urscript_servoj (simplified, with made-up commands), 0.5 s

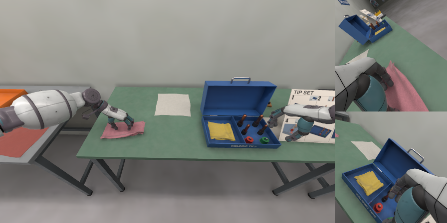R joints 140 102 -120 125 -102 53 -172, 530 -484 214, 0 0 -100, 95 30 0, 55, tips 21 20 153, 30 95 155, 6 96 154. L joints 94 57 -91 88 116 -54 -70, 697 281 28, 0 0 -100, -7 100 0, 59, tips 21 -18 154, 30 -97 155, 6 -98 155. Torso joints 480. Base. Head 0 44. Camera 198 0 647, 72 0 -69, 0 -100 0
right: servoj([2.4466, 1.7767, -2.0982, 2.1732, -1.7728, 0.9337, -2.9948])
right: rq_move(137)
right: set_thumb([0.021, 0.020, 0.153])
right: set_index([0.030, 0.095, 0.155])
right: set_middle([0.006, 0.096, 0.154])
left: servoj([1.6322, 0.9915, -1.5825, 1.5277, 2.0222, -0.9504, -1.2252])
left: rq_move(129)
left: set_thumb([0.021, -0.018, 0.154])
left: set_index([0.030, -0.097, 0.155])
left: set_middle([0.006, -0.098, 0.155])
set_torso([0.480])
set_base([0.000, 0.000, 0.0000])
set_head([0.0004, 0.7671])

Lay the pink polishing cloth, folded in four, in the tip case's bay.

right: set_index([0.029, 0.095, 0.155])
right: set_middle([0.006, 0.095, 0.155])
left: servoj([1.6174, 0.9859, -1.5798, 1.5173, 2.0206, -0.9426, -1.2357])
left: rq_move(128)
left: set_index([0.030, -0.098, 0.155])
set_base([0.000, 0.000, 0.0001])
